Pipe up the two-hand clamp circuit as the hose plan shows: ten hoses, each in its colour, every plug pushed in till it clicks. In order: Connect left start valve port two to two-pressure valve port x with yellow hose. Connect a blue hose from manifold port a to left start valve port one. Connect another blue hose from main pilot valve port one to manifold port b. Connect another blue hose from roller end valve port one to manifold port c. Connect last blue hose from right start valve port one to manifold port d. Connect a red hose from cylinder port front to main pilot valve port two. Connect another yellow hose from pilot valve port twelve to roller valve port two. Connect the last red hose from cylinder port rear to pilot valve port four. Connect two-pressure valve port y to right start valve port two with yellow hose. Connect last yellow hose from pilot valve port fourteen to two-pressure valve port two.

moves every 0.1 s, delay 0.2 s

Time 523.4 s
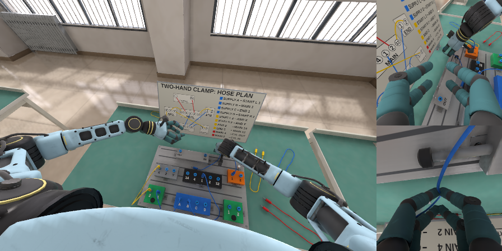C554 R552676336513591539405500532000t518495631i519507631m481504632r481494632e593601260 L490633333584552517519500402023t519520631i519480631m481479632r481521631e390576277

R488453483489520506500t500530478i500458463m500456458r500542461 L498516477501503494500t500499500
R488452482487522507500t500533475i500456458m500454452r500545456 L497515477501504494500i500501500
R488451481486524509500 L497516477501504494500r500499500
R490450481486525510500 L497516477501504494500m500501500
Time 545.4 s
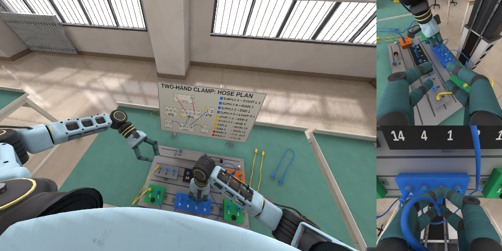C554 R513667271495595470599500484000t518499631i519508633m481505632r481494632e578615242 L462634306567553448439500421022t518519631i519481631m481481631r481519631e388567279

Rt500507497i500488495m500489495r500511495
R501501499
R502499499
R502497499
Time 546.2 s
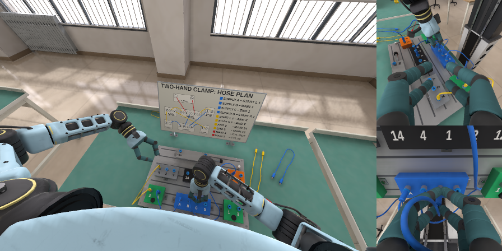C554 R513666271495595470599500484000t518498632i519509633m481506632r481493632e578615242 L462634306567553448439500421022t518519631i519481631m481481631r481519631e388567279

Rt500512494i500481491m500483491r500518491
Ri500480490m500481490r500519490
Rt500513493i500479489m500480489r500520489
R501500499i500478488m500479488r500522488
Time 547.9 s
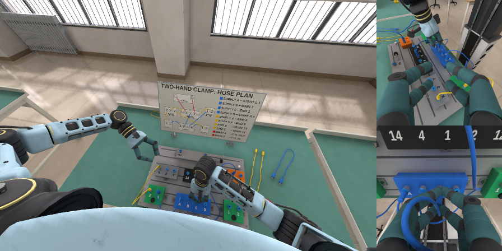C554 R514666271495595470599500484000t518498632i519509633m481506632r481493632e579615242 L462634306567553448439500421022t518519631i519481631m481481631r481519631e388567279

R500495499t500510495i500483492m500484492r500516492
Rt500511494i500481491m500483491r500517491
Ri500480490m500482490r500519490
Rt500512494i500479490m500480490r500520490
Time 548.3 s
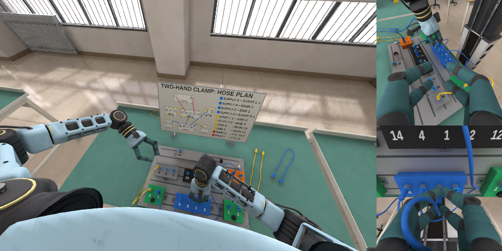C554 R514665271495595470599500484000t518498632i519509633m481506632r481493632e579615242 L462634306567553448439500421022t518519631i519481631m481481631r481519631e388567279

Rt500513493i500478489m500479489r500521489
Rt500514493i500477488m500478488r500522488
R501501499t500515492i500476487m500477487r500523487
R500503499t500515491i500474486m500476486r500524486
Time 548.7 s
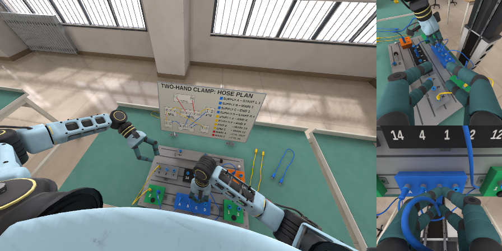C554 R514665271495595470599500484000t518499631i519509633m481505632r481493632e579615242 L462634306567553448439500421022t518519631i519481631m481481631r481519631e388567279

R500505499t500516491i500473485m500475485r500526485
R500506499t500517490i500472484m500474484r500527484
R501505499i500471483m500473483r500528483
Rt500518489i500470482m500472482r500529482
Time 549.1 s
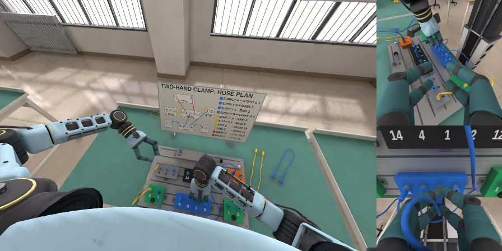C554 R514666271495595470599500484000t518499631i519509633m481505632r481493632e579615242 L462634306567553448439500421022t518519631i519481631m481481631r481519631e388567279

R502502499t500514492i500475486m500477487r500524487
Rt500510495i500481491m500483491r500518491
Rt500508496i500484493m500486493r500515493
Rt500509495i500483492m500484492r500516492
Rt500510495i500481491m500483492r500517492
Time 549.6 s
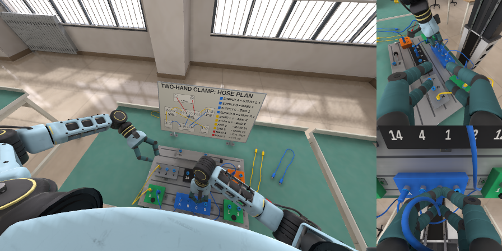C554 R514667271495595470599500484000t518499631i519509633m481506632r481493632e579615242 L462634306567553448439500421022t518519631i519481631m481481631r481519631e388567279

R502501499t500511494i500480490m500482491r500519491
R502498499t500512494i500479489m500481490r500520490
R501496499t500513493i500478488m500479489r500521489
R501495499501500500500i500477488e503499503
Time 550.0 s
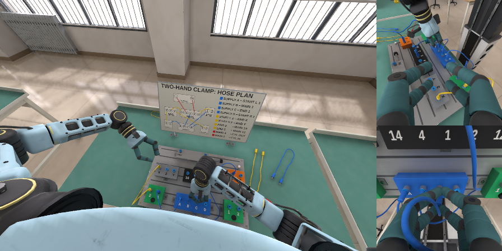C554 R514666271495595470599500484000t518499631i519509633m481506632r481493632e579615242 L462634306567553448439500421022t518519631i519481631m481481631r481519631e388567279

R501495499t500514492i500476487m500478487r500523487
Rt500515492i500475487m500477487r500524487
Ri500474485m500476485r500525485
Rt500516491i500473485m500474485r500526485
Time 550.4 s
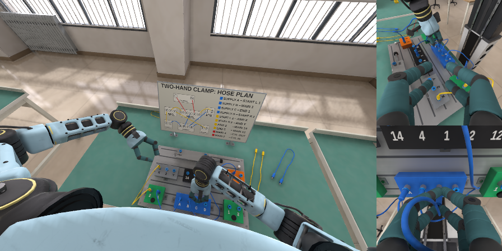C554 R514665271495596471599500484000t518499631i519509633m481505632r481493632e580614242 L462634306567553448439500421022t518519631i519481631m481481631r481519631e388567279

Rt500517490i500472483m500473483r500527483
Rt500518490i500471483m500472483r500528483
R500501499t500518489i500470481m500471481r500529481
R499503499t500519489i500469481m500470481r500530481
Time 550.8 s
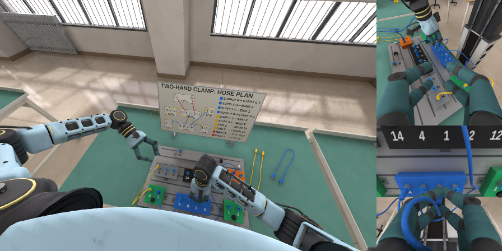C554 R514665271495596471599500484000t518499631i519509633m481505632r481493632e580614242 L462634306567553448439500421022t518519631i519481631m481481631r481519631e388567279

R499505498t500520488i500468479m500469480r500531480
R500506498t500520487i500467478m500468478r500532478
R502505499t500521487i500466477m500468477r500533477
R502503499t500521486i500465476m500467476r500534476
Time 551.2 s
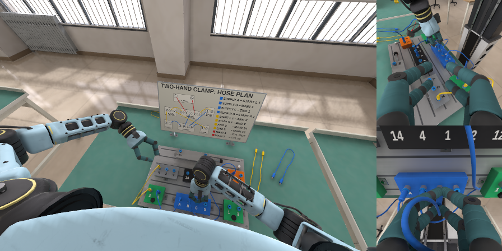C554 R514666271495595471599500484000t518499631i519509633m481505632r481493632e579615242 L462634306567553448439500421022t518519631i519481631m481481631r481519631e388567279

Rt500518490i500470482m500472482r500529482
Rt500514493i500475487m500477487r500524487
Rt500510495i500481491m500483491r500518491
Rt500506497i500487494m500489495r500512495
R502501499t500507497i500486494m500488495
R502499498t500508496i500485493m500487494r500514494
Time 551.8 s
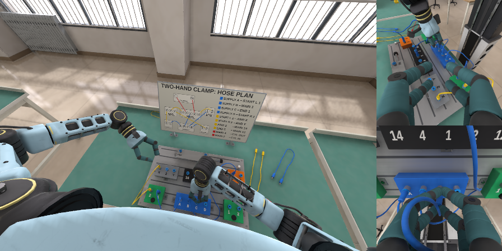C554 R514667271495595471599500484000t518499631i519509633m481505632r481493632e579615242 L462634306567553448439500421022t518519631i519481631m481481631r481519631e388567279

R502496499t500509496i500483493m500485493r500516493
R501495499t500510495i500482492m500484492r500517492
R501495499t500511494i500481490m500483491r500518491
Rt500512494i500480490m500481490r500519490
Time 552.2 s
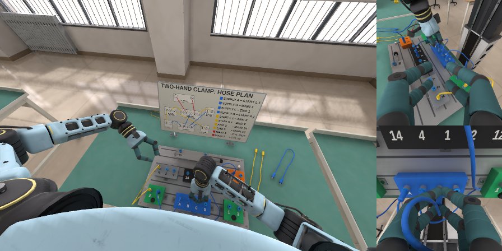C554 R514666271495595471599500484000t518498632i519509633m481506632r481493632e579615242 L462634306567553448439500421022t518519631i519481631m481481631r481519631e388567279

Ri500479488m500480489r500520489
Rt500513493i500477488m500479488r500522488
Rt500514492i500476487m500478487r500523487
Rt500515492i500475487m500477487r500524487
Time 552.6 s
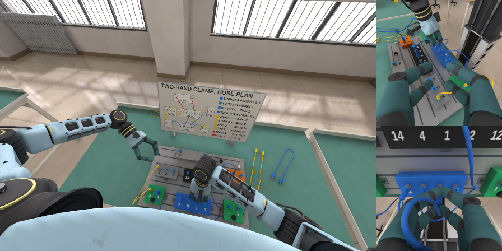C554 R514665271495596471599500484000t518499631i519509633m481506632r481493632e579615242 L462634306567553448439500421022t518519631i519481631m481481631r481519631e388567279

R500501499i500474486m500476486r500525486
R498502498t500516491i500473485m500475485r500526485
R498504498t500517490i500472483m500473484r500527484
R500505498i500471483m500472483r500528483
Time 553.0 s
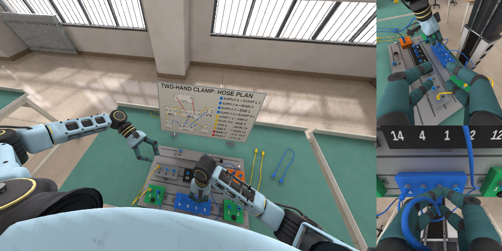C554 R514665271495596471599500484000t518499631i519509633m481505632r481493632e579615242 L462634306567553448439500421022t518519631i519481631m481481631r481519631e388567279

R501505498t500518489i500470481m500471482r500529482
Rt500519489i500469481m500470481r500530481
Rt500519488i500468479m500470479r500531479
Rt500520487i500467478m500469478r500532478
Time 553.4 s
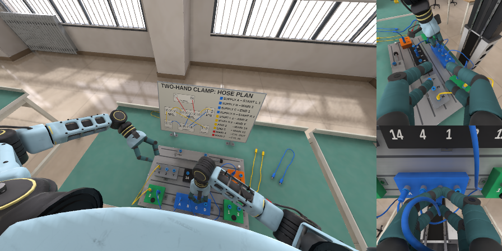C554 R514667270495596471599500484000t518499631i519509633m481505632r481493632e579615242 L462634306567553448439500421022t518519631i519481631m481481631r481519631e388567279

Rt500521487i500466477m500468477r500533477
Ri500465476m500467477r500534477
R502501499t500519489i500468480m500470480r500531480
R503502499t500515491i500473484m500475485r500525485
R504503498t500511494i500479489m500481490r500520490
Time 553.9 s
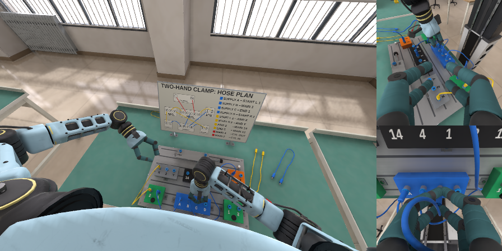C554 R514667270495595471599500484000t518499631i519509633m481505632r481493632e579615242 L462634306567553448439500421022t518519631i519481631m481481631r481519631e388567279

R504505498t500507497i500485493m500487494r500513494
R503507498t500506497i500487494m500489495r500512495
R502508499t500507497i500486494m500488494r500513494
R501508499500500500500t500508496i500485493m500487493r500514493
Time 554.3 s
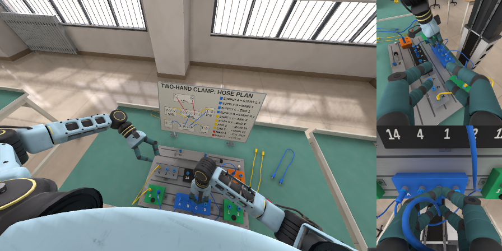C554 R515668270495595471599500484000t518499631i519509633m481505632r481492632e580615241 L462634306567553448439500421022t518519631i519481631m481481631r481519631e388567279

R501509499t500509496i500483493m500485493r500516493
R501510499t500510495i500482491m500484492r500517492
R501511499t500511495i500481491m500483492r500518492
R501509499t500512494i500480490m500481491r500519491
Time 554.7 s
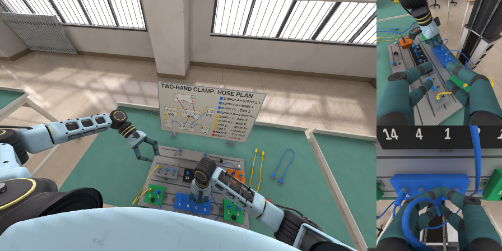C554 R515670270495595470599501484000t518499631i519509633m481506632r481493632e579615242 L462634306567553448439500421022t518519631i519481631m481481631r481519631e388567279

R502509499i500478489m500480490r500520490
Rt500513493i500477488m500479489r500521489
Rt500514492i500476487m500478488r500523488
Ri500475486m500477487
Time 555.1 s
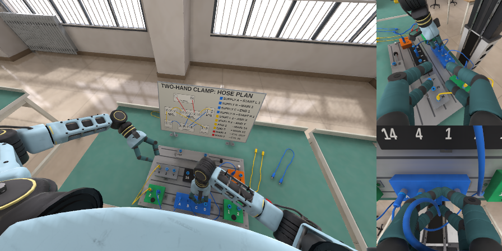C554 R514670271494595469599501484000t518499631i519509633m481505631r481493631e579615242 L462634306567553448439501421022t518519631i519481631m481481631r481519631e388568280

Rt500515491i500474485m500476486r500525486
R502507499t500516491i500473484m500475485r500526485
R502504499i500471483m500474484r500527484
R502501499t500517490i500470482m500473484r500528484
R502499498i500469481m500472482r500529482
R502498498t500515491i500472483m500475485r500526485
Rt500503496i500485491m500488493r500514492
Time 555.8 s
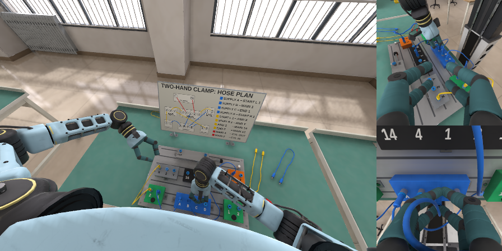C554 R515670270495595470599501484000t518500631i519509633m481505631r481493632e579615241 L462634306567553448439500421022t518519631i519481631m481481631r481519631e388567279

R501499499t500490499i500500497m500504498r500498498
Rt500486501i500506499m500510500r500493500
Rt500489501m500511500r500492500
Rr500492500
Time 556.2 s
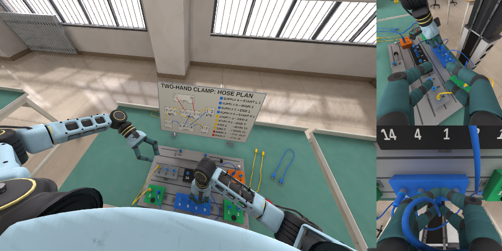C554 R515670270495595470599500484006t518489631i519511631m481510631r481489631e579615241 L462634306567553448439500421022t518519631i519481631m481481631r481519631e388567279

Ri500503500m500503500r500496500
Rr500499500
R501495500r500501500
R501487503
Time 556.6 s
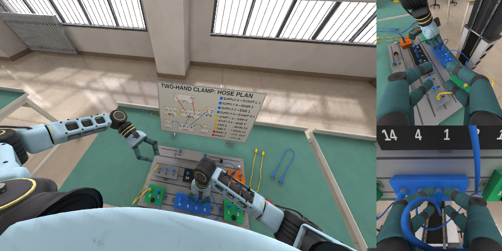C554 R515670270495595470599500484013t518485631i519515631m481516631r481484631e579615241 L462634306567553448439500421022t518519631i519481631m481481631r481519631e388567279

R502477506t500488500i500512500m500511500r500489500
R502467508t500481500i500519500m500518500r500482500e501496512
R502464508r500483500
R502466506
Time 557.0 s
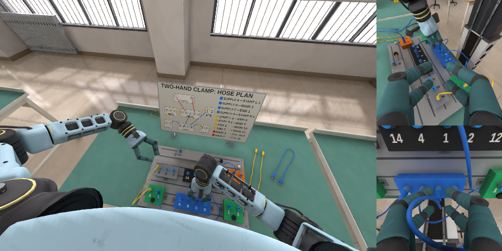C554 R515662272495595471599500484031t518476631i519523631m481523631r481477631e579614243 L462634306567553448439500421022t518519631i519481631m481481631r481519631e388567279

R502470503
R502473502
R503474502e500497512
R504475503e506492518
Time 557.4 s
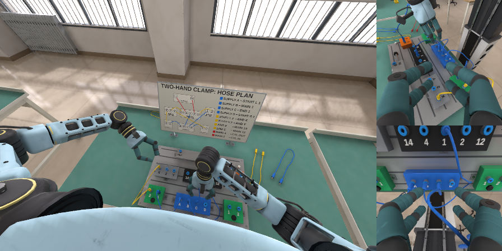C554 R515650275495596471599501484051t518466631i519534631m481533631r481466631e579614246 L462634306567553448439500421022t518519631i519481631m481481631r481519631e388567279

R507476505e512488523
R512477509e516485524
R521479517e520483522
R532481526e525480519
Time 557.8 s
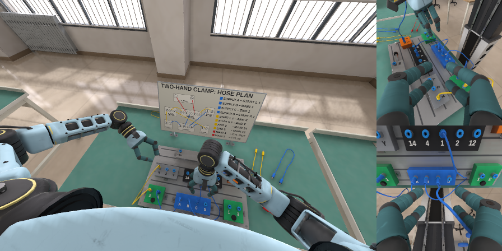C554 R518642277495596471599500484051t518466631i519534631m481534631r481466631e583610253 L462634306567553448439500421022t518519631i519481631m481481631r481519631e388567279

R544484535e535470521
R553485542e543458524
R555486545e544451524
R552487543e538450521
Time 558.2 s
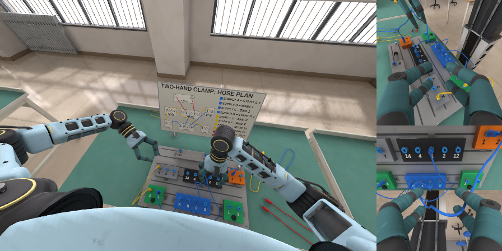C554 R531636289495595471599500484051t518466631i519534631m481534631r481466631e595600261 L462634306567553448439500421022t518519631i519481631m481481631r481519631e388567279

R543488535e527460514
R532491525e516474508
R520494515
R510497507
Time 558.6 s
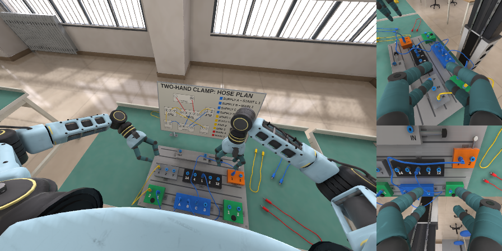C554 R547632302495595470599500484052t518466631i519534631m481534631r481466631e605585266 L462634306567553448439500421022t518519631i519481631m481481631r481519631e387567278

hold
hold
hold
hold
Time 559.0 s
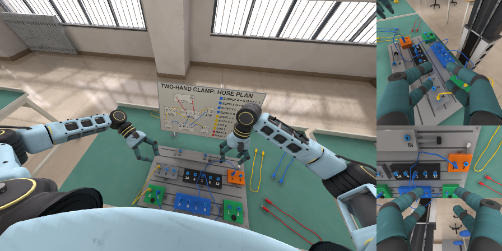C554 R549631305495595470599500484052t518466631i519534631m481534631r481466631e606584267 L462634306567553448439500421022t518519631i519481631m481481631r481519631e387567278

B498494500
B495482501
R503500497 L503499497500500501500 B491469501
B488459501
B486450501
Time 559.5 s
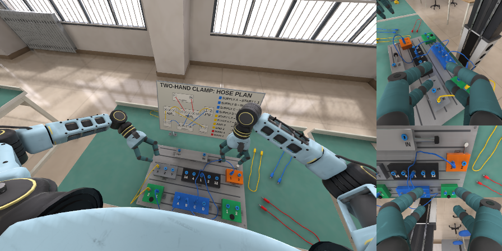C554 R551631304496595470599500484052t518466631i519534631m481534631r481466631e609584265 L463634305567552448439500421022t518519631i519481631m481481631r481519631e390567277

B484444501
B483440501
B483440502
B484442502
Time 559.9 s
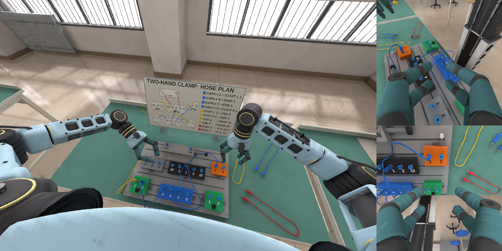C554 R549631305495595471599500484052t518466631i519534631m481534631r481466631e603584268 L462634306567553448439500421022t518519631i519481631m481481631r481519631e384567280

B485447501
B487454501
B489464501
B493475500
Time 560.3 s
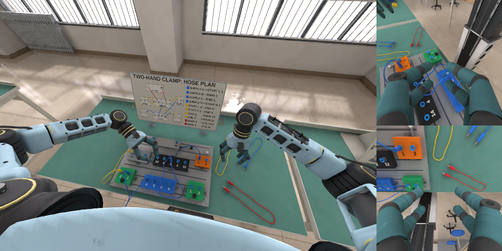C554 R549631305495595471599501484052t518466631i519534631m481534631r481466631e603584268 L461634306567553448439500421022t518519631i519481631m481481631r481519631e384567280

B497488500
hold
hold
hold
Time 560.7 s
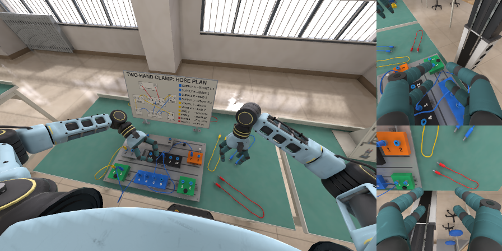C554 R549631305495595470599500484052t518466631i519534631m481534631r481466631e605584267 L461634306567553448439500421022t518519631i519481631m481481631r481519631e387567279

hold
L503498497
hold
hold
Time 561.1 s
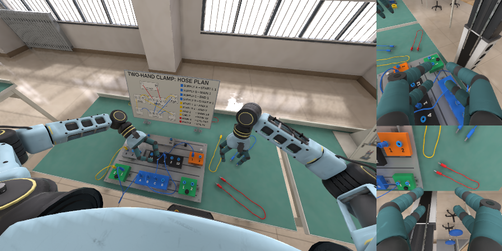C554 R549631305495595471599500484052t518466631i519534631m481534631r481466631e606584267 L462634306567553448439500421022t518519631i519481631m481481631r481519631e387567279

hold
hold
hold
hold
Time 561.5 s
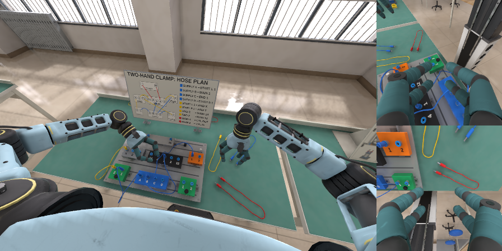C554 R549631305495595470599500484052t518466631i519534631m481534631r481466631e606584266 L462634306567553448439500421022t518519631i519481631m481481631r481519631e388567278

R504507501502503500500t500502500i500498500m500498500r500502500 L508495502500497500500t500498500i500503500m500502500r500498500
R508516505503506499500t500512500i500488500m500488500r500512500 L515490507500493500500i500505499m500504499r500496499
R513529511506512499500 L527482515500487500500t500492497i500514495m500513495r500487495
R518541515508516498500t500512500i500488500m500488500r500512500 L537476521500482499500t500497499i500504499m500504499r500496499
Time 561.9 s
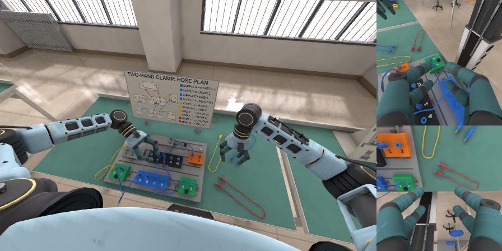C554 R550634306494596472598500481046t518469631i519532631m481531631r481469631e607584266 L464633307569553450441500419019t518518631i519483631m481483631r481518631e388567279

R523552519510521496500t500509497i500486496m500486496r500514496 L547469527500477499500t500491497i500513495m500512495r500488495
R526560522512524495500t500503500i500496500m500496500r500504500 L554465530500473498500t500500501i500501500m500501500r500499500
R527564523512525494500t500511496i500484494m500484494r500516494 L557462532500471498500t500493498i500511496m500511496r500489496
R526565523512525493500t500498501i500502501m500502501r500498501 L557461533500470498500t500505503i500492504m500492504r500507504
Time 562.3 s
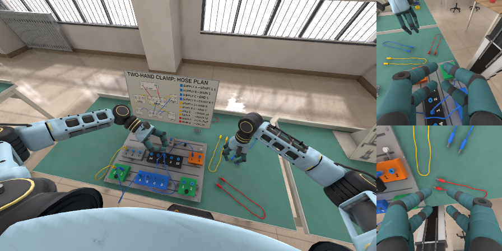C554 R557651313493598483591499458019t519482630i519517630m481517630r481483630e607588261 L479623317579553469464500407001t518510629i519493628m481492627r481508627e388566280

R523560520511522493500t500498501e488515498 L553463530500473498500
R518553516509518494500e486513501 L547468527500476498500t500505502e512494519
R513540511507511496500m500504502 L537474520500481498500i500495501
R508529507504506498500i500502501m500502501r500498501 L527481514501486498500
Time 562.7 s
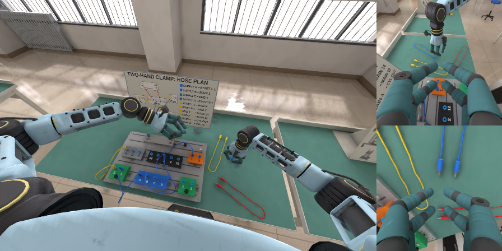C554 R565673321498600496576499435019t518482631i519517630m481517630r481483630e603594260 L498610329585552496496500400011t518514631i519487631m481486631r481513631e391565286

R504516503 L515489506501492498500
R501507500502501499500 L506495501
hold
hold
